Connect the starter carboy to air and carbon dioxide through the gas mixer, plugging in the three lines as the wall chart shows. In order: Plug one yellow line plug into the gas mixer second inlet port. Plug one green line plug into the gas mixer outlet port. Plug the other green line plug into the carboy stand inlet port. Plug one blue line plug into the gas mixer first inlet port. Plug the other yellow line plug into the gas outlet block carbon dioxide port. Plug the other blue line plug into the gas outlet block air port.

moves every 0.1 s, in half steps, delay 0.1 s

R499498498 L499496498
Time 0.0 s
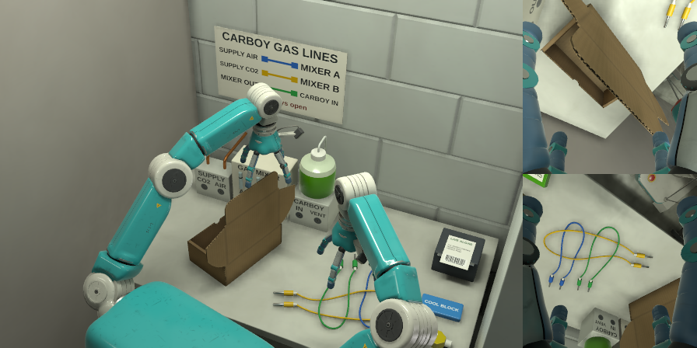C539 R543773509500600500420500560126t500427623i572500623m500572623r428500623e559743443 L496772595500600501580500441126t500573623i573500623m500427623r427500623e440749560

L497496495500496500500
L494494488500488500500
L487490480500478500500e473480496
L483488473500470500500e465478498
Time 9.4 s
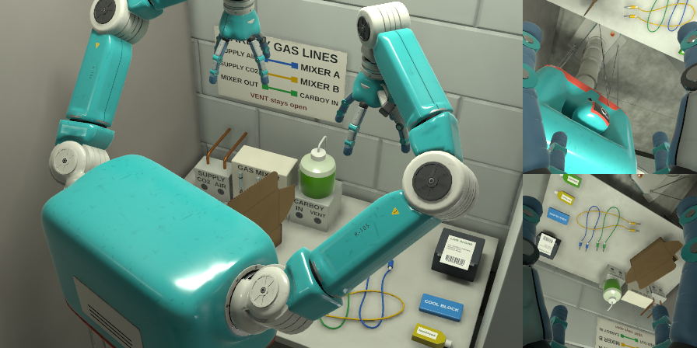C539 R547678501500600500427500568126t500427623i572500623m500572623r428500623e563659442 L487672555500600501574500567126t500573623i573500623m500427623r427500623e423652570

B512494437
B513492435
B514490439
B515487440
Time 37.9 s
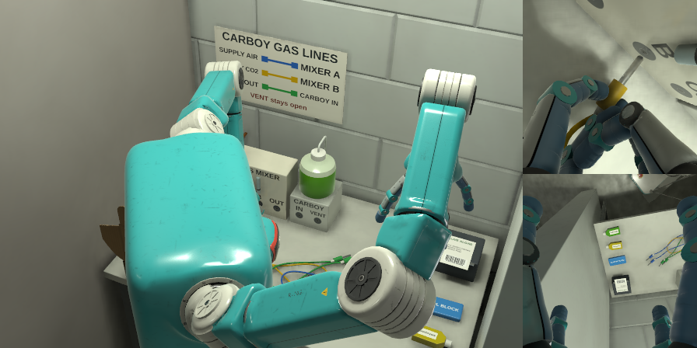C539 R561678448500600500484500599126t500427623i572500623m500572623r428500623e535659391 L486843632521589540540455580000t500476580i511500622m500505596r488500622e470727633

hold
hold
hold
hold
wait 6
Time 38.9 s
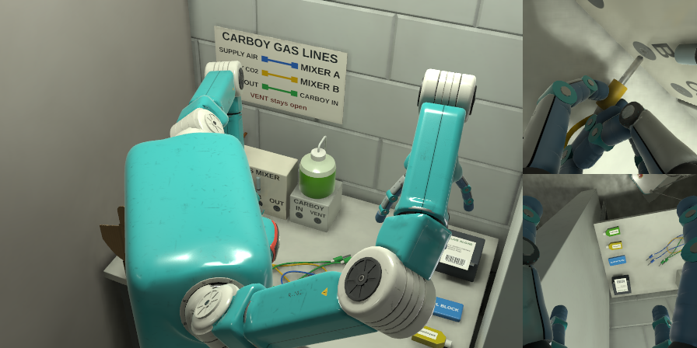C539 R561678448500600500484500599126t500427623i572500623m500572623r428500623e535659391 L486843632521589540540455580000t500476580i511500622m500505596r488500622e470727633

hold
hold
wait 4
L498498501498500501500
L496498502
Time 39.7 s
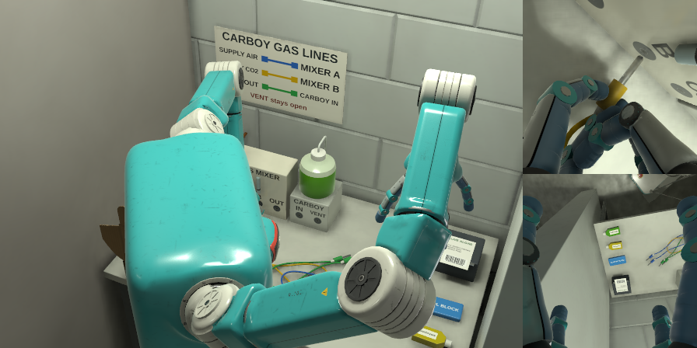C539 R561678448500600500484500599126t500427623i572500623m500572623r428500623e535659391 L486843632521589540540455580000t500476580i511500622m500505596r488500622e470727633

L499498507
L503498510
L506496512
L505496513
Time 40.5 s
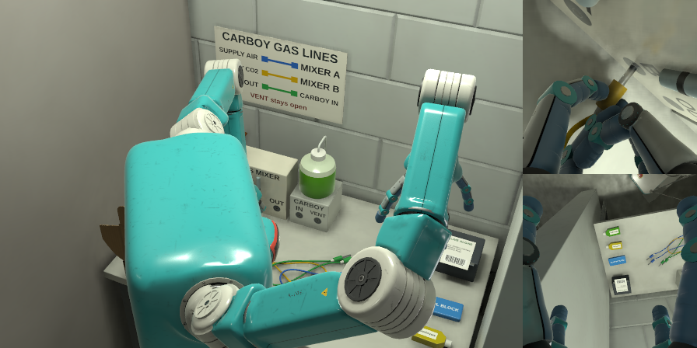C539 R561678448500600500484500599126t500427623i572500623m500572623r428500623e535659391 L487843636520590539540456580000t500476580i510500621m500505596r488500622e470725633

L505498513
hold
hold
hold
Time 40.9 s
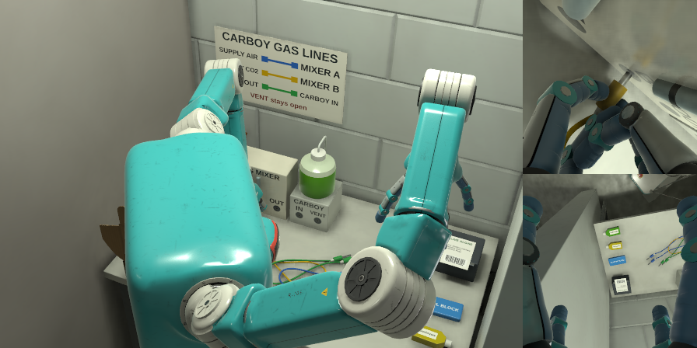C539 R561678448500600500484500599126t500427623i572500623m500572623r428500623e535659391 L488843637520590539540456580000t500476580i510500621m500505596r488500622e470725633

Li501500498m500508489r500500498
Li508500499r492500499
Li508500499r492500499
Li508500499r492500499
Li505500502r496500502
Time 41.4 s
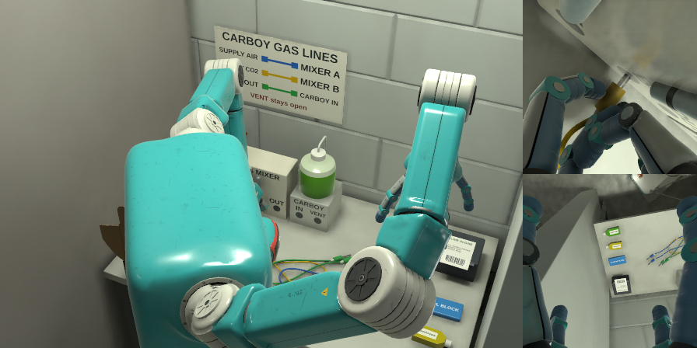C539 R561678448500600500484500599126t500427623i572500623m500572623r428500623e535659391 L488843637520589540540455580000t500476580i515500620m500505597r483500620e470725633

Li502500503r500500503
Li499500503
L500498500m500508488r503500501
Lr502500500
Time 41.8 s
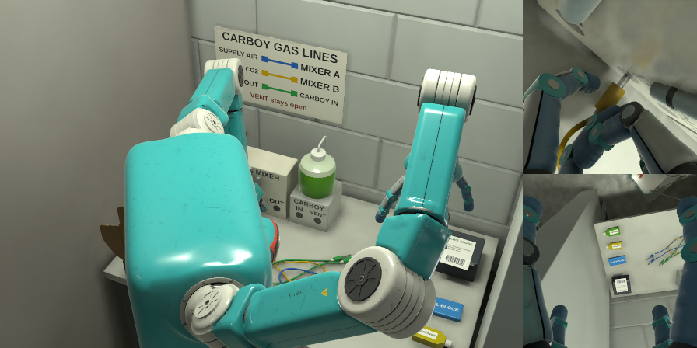C539 R561678448500600500484500599126t500427623i572500623m500572623r428500623e535659391 L488843637520589540540455580000t500477580i520500623m500505596r480500623e470725633

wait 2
Lt500500504
L499498498
L495500491504498498500
L492500484507496496500t500500505
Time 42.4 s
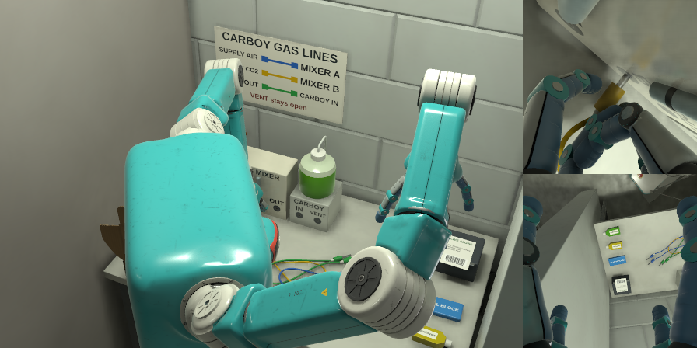C539 R561678448500600500484500599126t500427623i572500623m500572623r428500623e535659391 L488843637520589540540455580000t500477580i518500623m500505596r481500623e470725633

L490500480509496495500
L493500481509496495500
L496500488
L497500495502500499500
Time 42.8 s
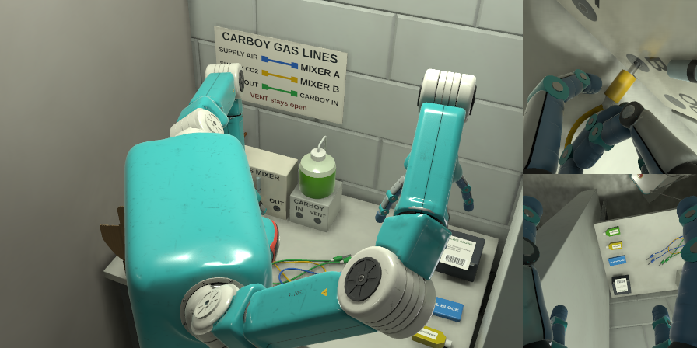C539 R561678448500600500484500599126t500427623i572500623m500572623r428500623e535659391 L487843634522586546537450578000t500477580i518500623m500505596r481500623e470729633

hold
hold
Lt500500504i492500500r508500500
Li486500495r514500495
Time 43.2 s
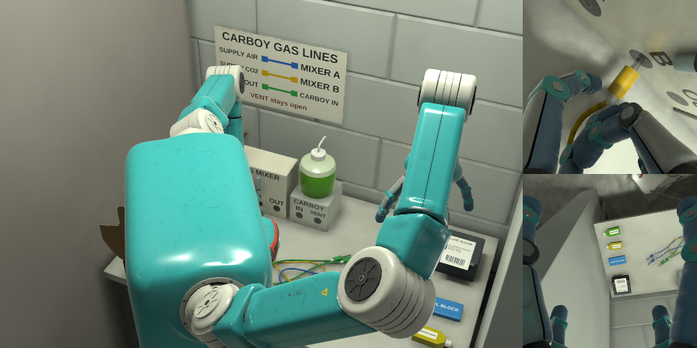C539 R561678448500600500484500599126t500427623i572500623m500572623r428500623e535659391 L486844633522586546536449578000t500477580i518500623m500505597r482500623e470730632

Lt500500505i485500494r515500494
Li485500492r515500492
Li486500491r515500491
Li485500490r516500490
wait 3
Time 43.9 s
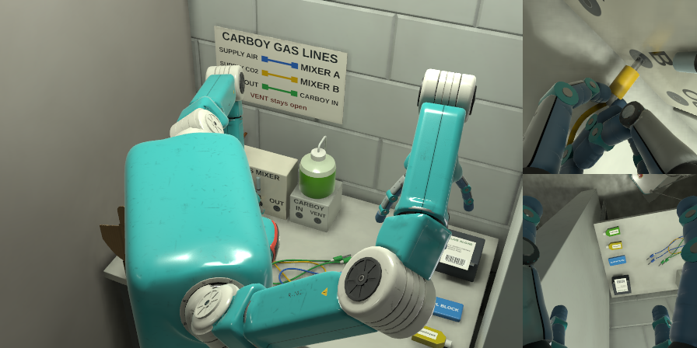C539 R561678448500600500484500599126t500427623i572500623m500572623r428500623e535659391 L486844633522586546536449578000t500477580i508500621m500505596r491500621e470730632

L503496510
L507496517
L510496524
L512496528
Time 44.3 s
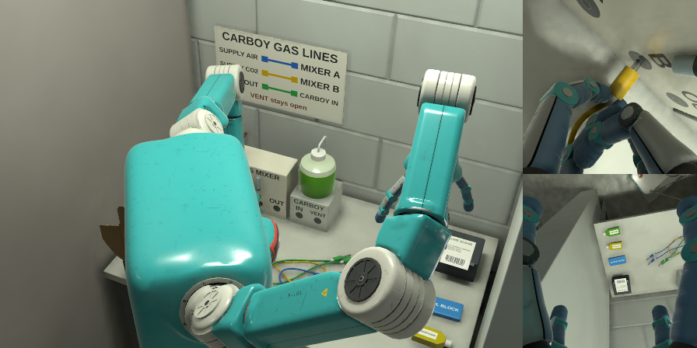C539 R561678448500600500484500599126t500427623i572500623m500572623r428500623e535659391 L487844634522586545537450578000t500477580i508500620m500505596r491500621e470729632

L514496531
L515496533
L511496526
L509496522
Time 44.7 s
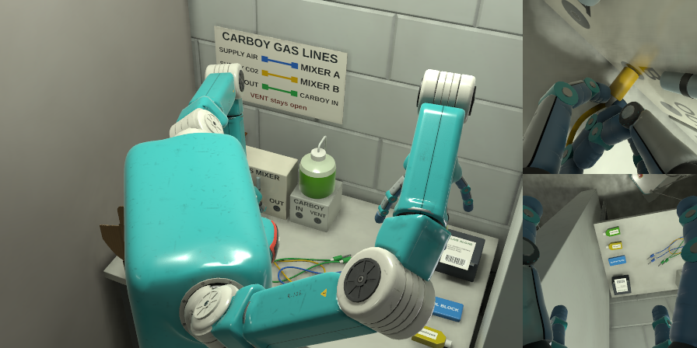C539 R561678448500600500484500599126t500427623i572500623m500572623r428500623e535659391 L488844636522587545537450578000t500477580i508500620m500505596r492500620e470728633

hold
L508496520
L506496512
L503496505
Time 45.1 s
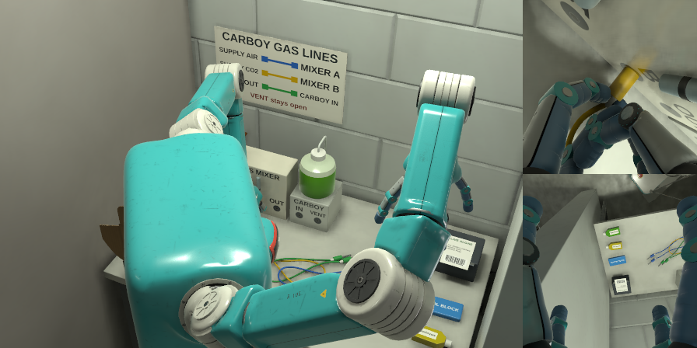C539 R560678448500600500484500599126t500427623i572500623m500572623r428500623e535659391 L488844637521587545537451579000t500477580i508500620m500505596r492500620e470728633

L499496498
L497496495
L497496495
hold
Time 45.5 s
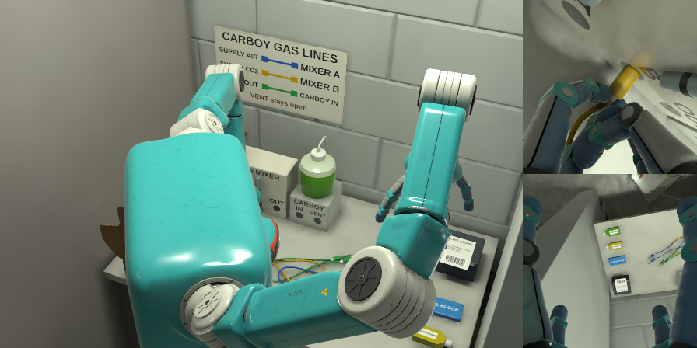C539 R561678448500600500484500599126t500427623i572500623m500572623r428500623e535659391 L488844636522586546536449578000t500477580i508500620m500505596r492500620e470729633

hold
Li508500499r492500499
hold
Li508500499
Li510500501r490500501
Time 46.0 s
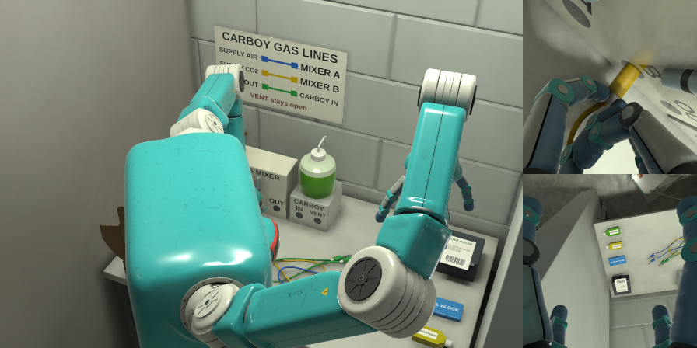C539 R561678448500600500484500599126t500427623i572500623m500572623r428500623e535659391 L488844636522586546536449578000t500477580i512500619m500505596r488500619e470729633

Li505500503r494500503
Lt500500504i502500503r497500503
Lt500500505r500500503
Li498500501r502500501
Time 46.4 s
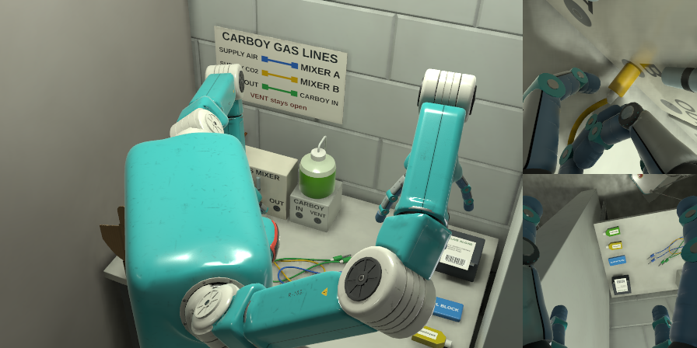C539 R561678448500600500484500599126t500427623i572500623m500572623r428500623e535659391 L488844636522586546536449578000t500477580i520500622m500505596r480500623e470729633

Li499500501
Lr501500500
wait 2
L497486490
L496476479500504500500
L503468467500512500500t500500504e504480503
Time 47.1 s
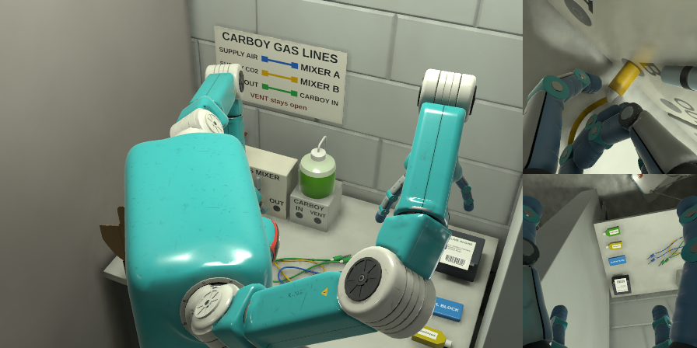C539 R561678448500600500484500599126t500427623i572500623m500572623r428500623e535659391 L487843635522586546536449578000t500477580i519500623m500505596r481500623e470728633

L514466457500520500500
L533468447498526501500t500500505e503488501
L549472438498530501500e504496500
L562478436498530501500
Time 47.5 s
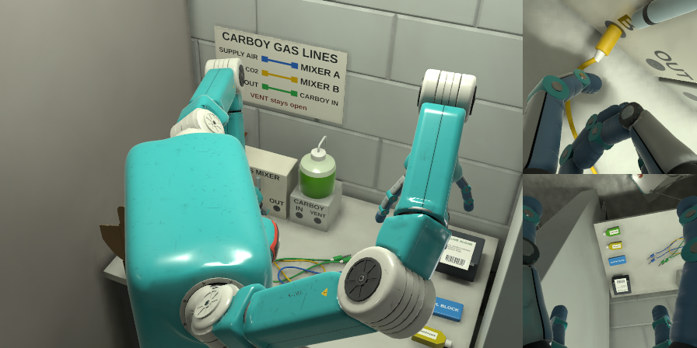C539 R561678448500600500484500599126t500427623i572500623m500572623r428500623e535659391 L491836626528586542547449572000t500477580i519500623m500505596r481500623e470725633

L572486435498530501500
L580492438498528501500
L582498442498526501500
L583504443498526501500
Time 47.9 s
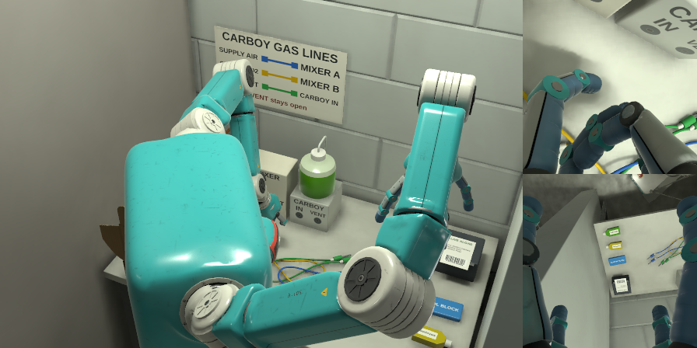C539 R561678448500600500484500599126t500427623i572500623m500572623r428500623e535659391 L507833612536587534562451561000t500477580i519500623m500506596r481500623e478726631

L583508443498528501500
L582512449501528502500
L577516453501528502500
L569518460498526501500
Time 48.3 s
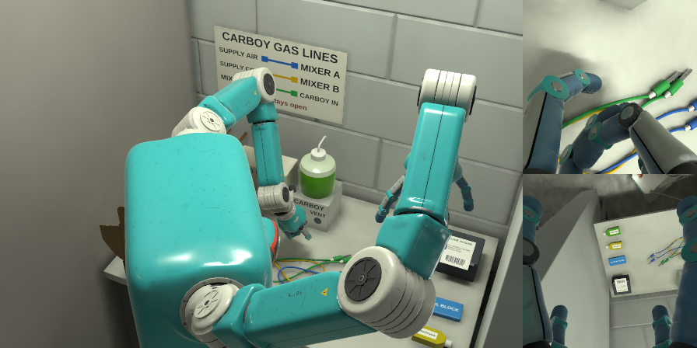C539 R561678448500600500484500599126t500427623i572500623m500572623r428500623e535659391 L525835599541588526574452547000t500477580i519500623m500505596r481500623e491730626

L559520467498526501500e546512472
L545522474498524501500e538512473
L533522481500520500500
L519522488500512500500
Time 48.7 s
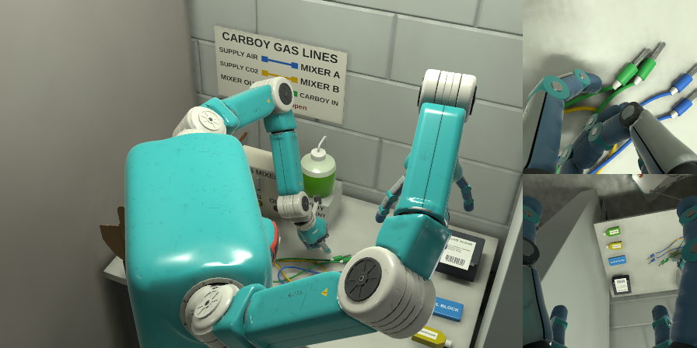C539 R561678448500600500484500599126t500427623i572500623m500572623r428500623e535659391 L539840592544588517582453532000t500477580i519500623m500506596r481500623e501733620

L508518494
L503510496
L500502500
hold
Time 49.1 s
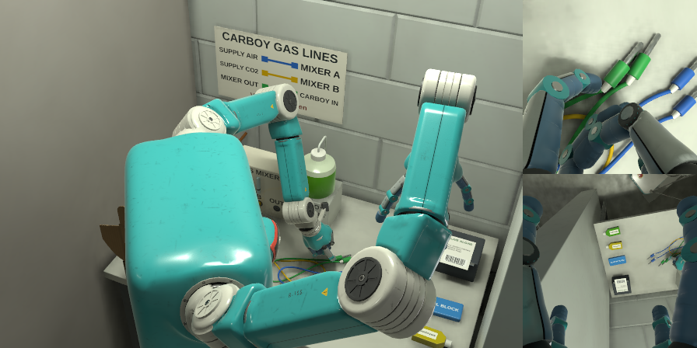C539 R561678448500600500484500599126t500427623i572500623m500572623r428500623e535659391 L542845590545588515584453527000t500477580i519500623m500505596r481500623e504736617

hold
hold
L507504505500502500500
L514512511
L514514513m500508488
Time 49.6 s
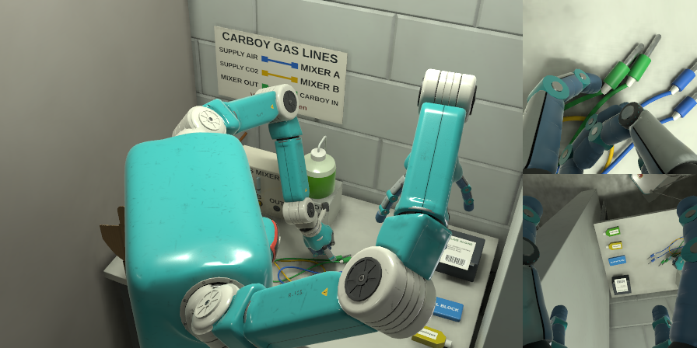C539 R561678448500600500484500599126t500427623i572500623m500572623r428500623e535659391 L543845590545588515584453527000t500477580i519500623m500506596r481500623e504737617

L511512512
L507510510
L505508509
L502508508
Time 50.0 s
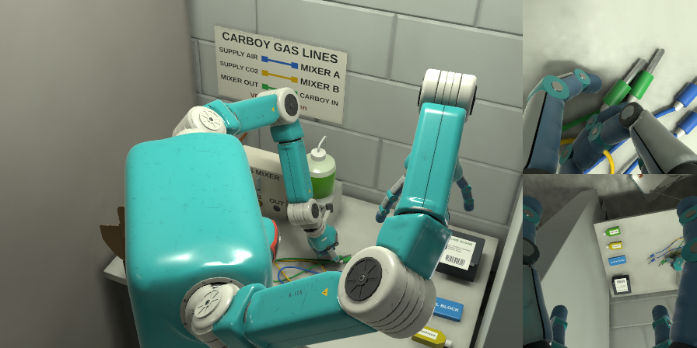C539 R561678448500600500484500599126t500427623i572500623m500572623r428500623e535659391 L546849593545588514584453527000t500477580i519500623m500506596r481500623e504738616

L501506506t500500504
hold
L498498501t500500505
L497498499
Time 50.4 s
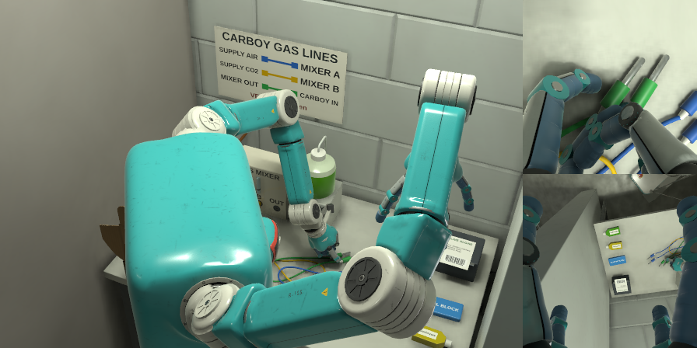C539 R561678448500600500484500599126t500427623i572500623m500572623r428500623e535659391 L546850594545588515584453527000t500477580i519500623m500506596r481500623e504739616

hold
hold
L500500500
hold
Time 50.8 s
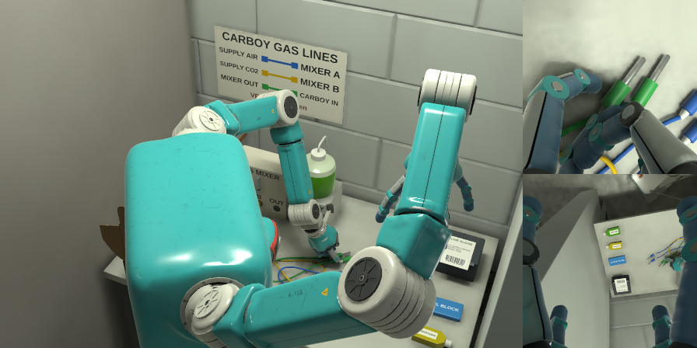C539 R561678448500600500484500599126t500427623i572500623m500572623r428500623e535659391 L546850594545588514584453527000t500477580i519500623m500506596r481500623e504740616

L500500500
hold
L500498500
hold
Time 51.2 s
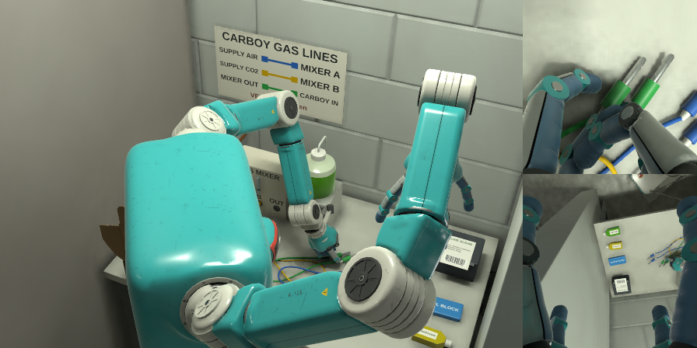C539 R561678448500600500484500599126t500427623i572500623m500572623r428500623e535659391 L546851594545588514584453527000t500477580i519500623m500506596r482500623e504740616

Li491500500r508500500
Li486500495r514500495
Li485500494r515500494
Li484500491r516500492
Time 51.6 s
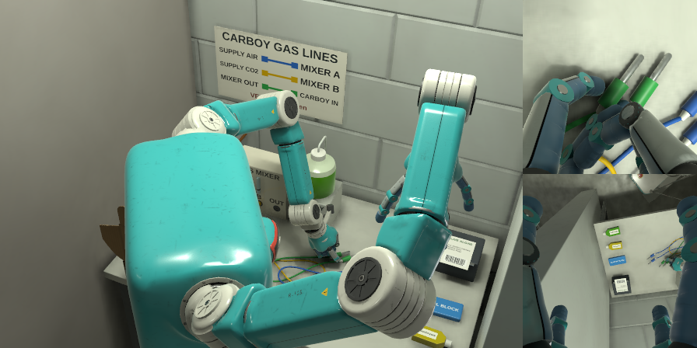C539 R561678448500600500484500599126t500427623i572500623m500572623r428500623e535659391 L546851594545588514584453527000t500477580i513500623m500506596r487500623e504740616

Li484500490r516500490
hold
hold
hold
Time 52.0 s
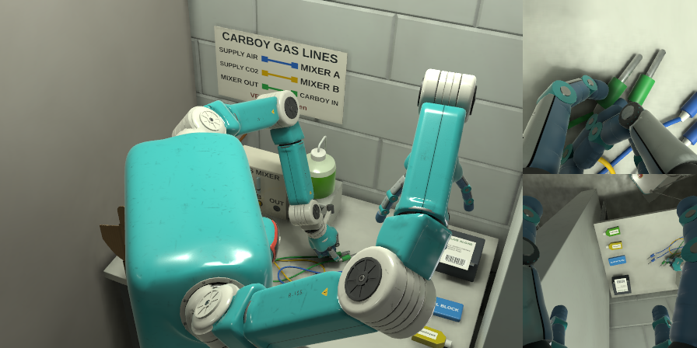C539 R561678448500600500484500599126t500427623i572500623m500572623r428500623e535659391 L546851594545588514584453527000t500477580i511500622m500506596r489500621e504740616

hold
hold
L496484500
L492468502500496500500
L482456505500486500500
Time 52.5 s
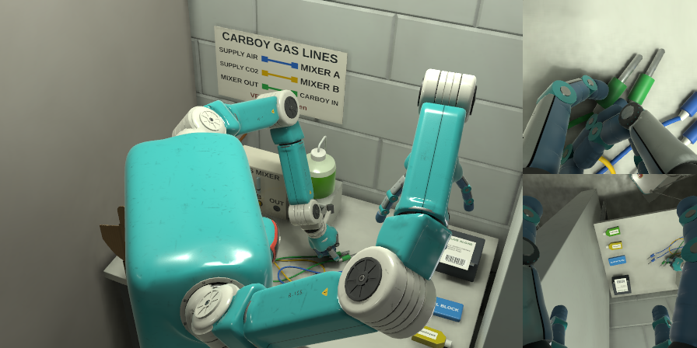C539 R561678448499600500484500599126t500427623i572500623m500572623r428500623e535659391 L546850594545588514584453527000t500477580i511500622m500506596r489500621e504739616

L468450508500476500500
L449452515500470500500
L431458520500466500500
L415468526500464500500
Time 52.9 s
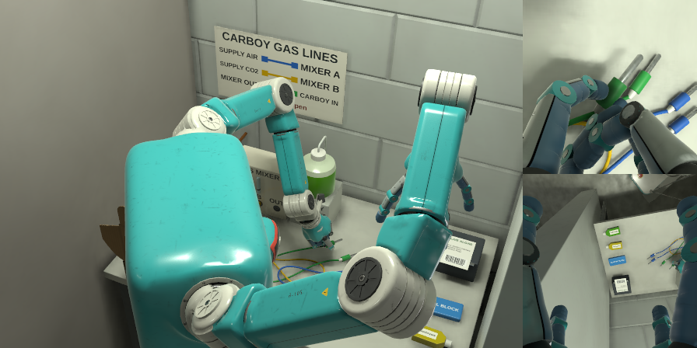C539 R561678448499600500484500599126t500427623i572500623m500572623r428500623e535659391 L538839597541588522578453542000t500477580i511500622m500506596r490500621e497731623

L407476530500464500500
L404486536500464500500e449492524
L408496539500466500500
L412504543500466500500
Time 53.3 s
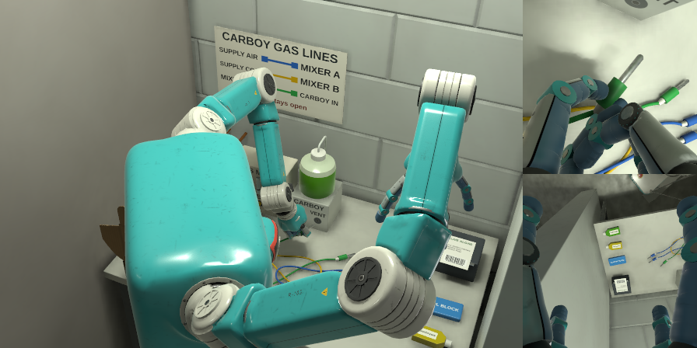C539 R561678448499600500484500599126t500427623i572500623m500572623r428500623e535659391 L520835603535588531565453560000t500477580i511500622m500506596r490500621e489730627

L420508546501466502500
L433512548501466502500
L451516548500468500500
L471518544500474500500
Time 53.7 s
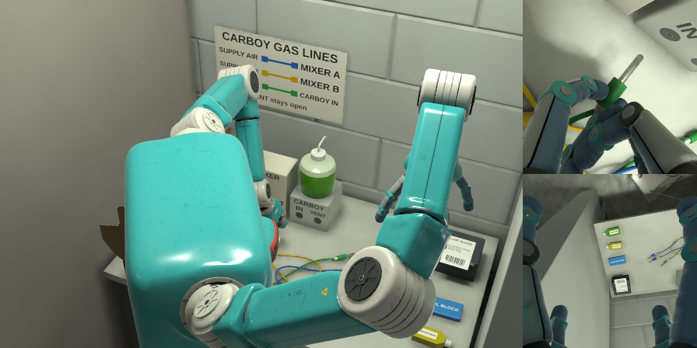C539 R561678448500600500484500599126t500427623i572500623m500572623r428500623e535659391 L502837614525588539548453574000t500477580i511500622m500506596r490500621e478730631

L487516540500482500500
L496512531500490500500
L501508524
L502504512
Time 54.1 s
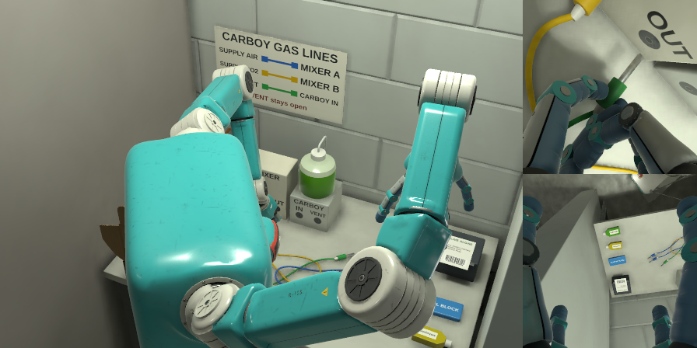C539 R561678448499600500484500599126t500427623i572500623m500572623r428500623e535659391 L498841622519588542537453581000t500477580i511500622m500506596r490500621e475730631

hold
hold
L501500502498506501500
L504502507496508502500
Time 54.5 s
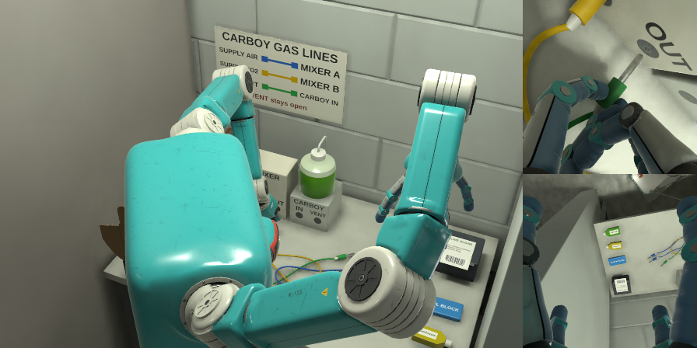C539 R561678448500600500484500599126t500427623i572500623m500572623r428500623e535659391 L499842624519588543536453581000t500477580i511500622m500506596r490500621e475730631

L506500511498506501500
L506498511
L506498512
L506498515
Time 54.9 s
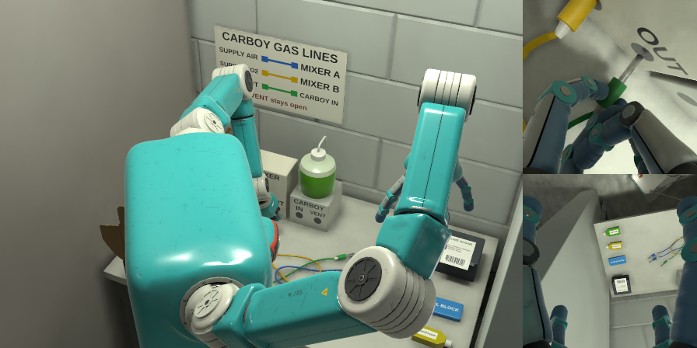C539 R561678448500600500484500599126t500427623i572500623m500572623r428500623e535659391 L500843626520589540540455580000t500477580i511500622m500506596r490500621e475729631

L506498515
L506498512
L505496513
L506496515
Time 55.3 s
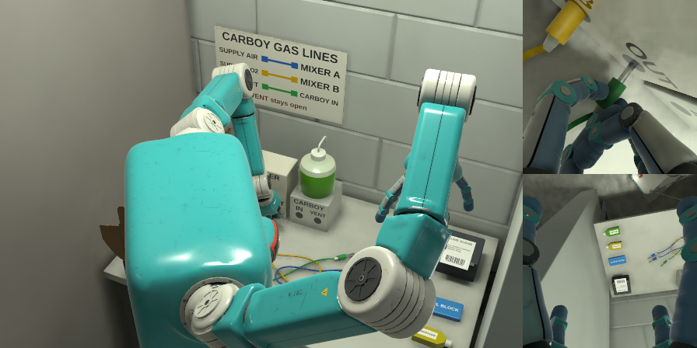C539 R561678448500600500484500599126t500427623i572500623m500572623r428500623e535659391 L501843629520589540540455580000t500477580i511500622m500506596r490500621e475729632

hold
L505500509
L504500507
hold
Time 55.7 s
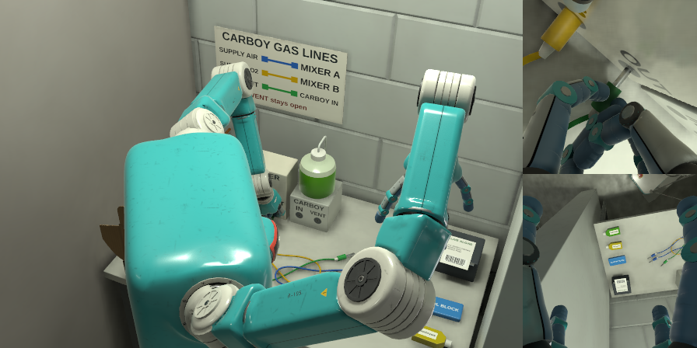C539 R561678448500600500484500599126t500427623i572500623m500572623r428500623e535659391 L502842630520589540540455580000t500477580i510500621m500506596r491500620e475728632

hold
Li498500497r501500497
Li508500500r492500500
Li508500499r492500499
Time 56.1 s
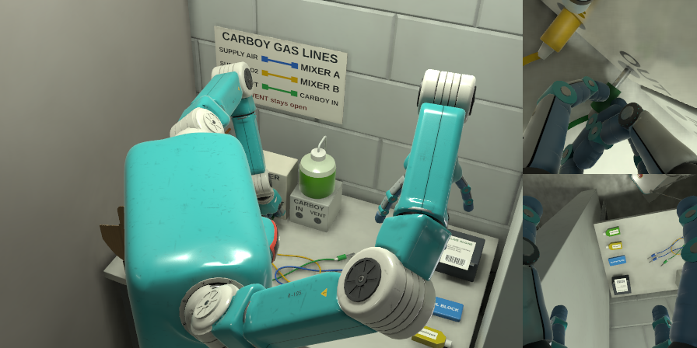C539 R561678448500600500484500599126t500427623i572500623m500572623r428500623e535659391 L502842630520589540540455580000t500477580i510500620m500506596r491500620e475728632

Li508500499r492500499
Li509500501r492500501
Li504500503r496500503
Li500500503r499500503
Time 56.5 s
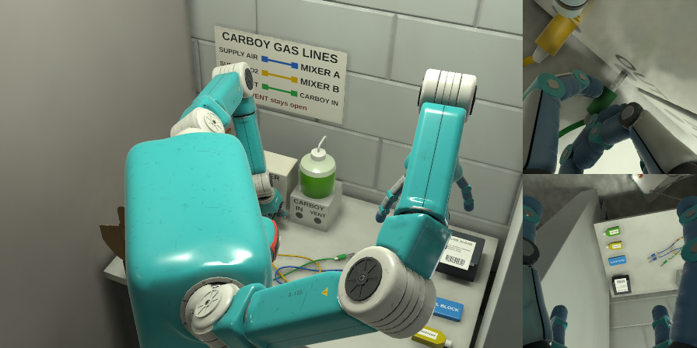C539 R561678448499600500484500599126t500427623i572500623m500572623r428500623e535659391 L502843631520589540540455580000t500477580i518500619m500506596r482500619e475728632

Li498500502r501500502
Li498500501r502500502
hold
hold
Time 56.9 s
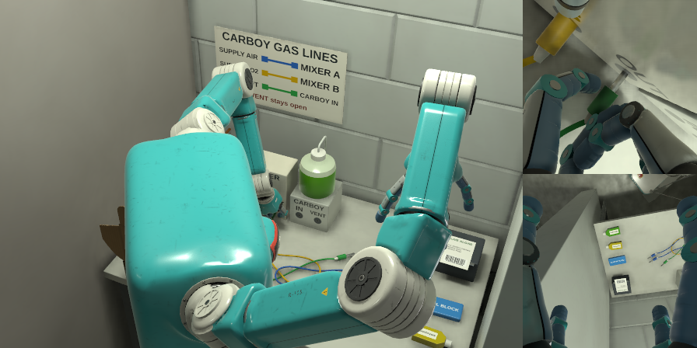C539 R561678448500600500484500599126t500427623i572500623m500572623r428500623e535659391 L502843631520589540540455580000t500477580i519500623m500506596r481500622e475728632

hold
L494502489504498498500
L489506479507496496500
L486510473509496495500
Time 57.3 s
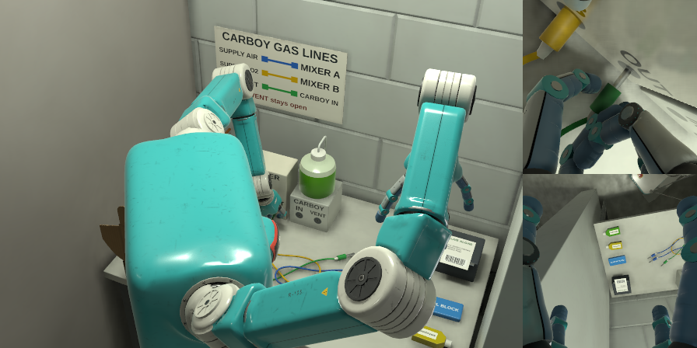C539 R561678448500600500484500599126t500427623i572500623m500572623r428500623e535659391 L501843629521588542539453579000t500477580i519500623m500506596r482500623e476729631

L490508476508496494500
L493504486e511516494
L497500495e510504497
Le504502498
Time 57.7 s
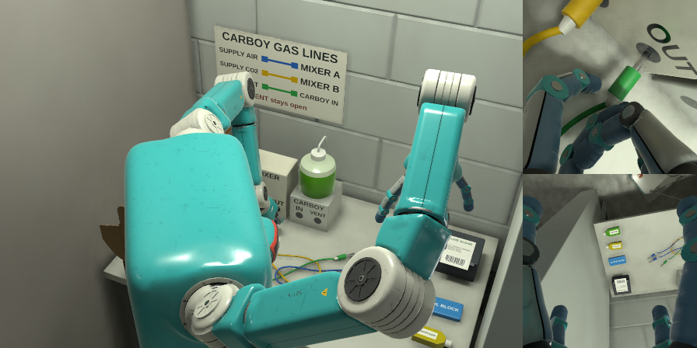C539 R561678448499600500484500599126t500427623i572500623m500572623r428500623e535660391 L500845625523586546536448578000t500477580i519500623m500506596r482500623e477734630

hold
Li492500500r508500500
Li486500495r515500494
Li486500494r515500493
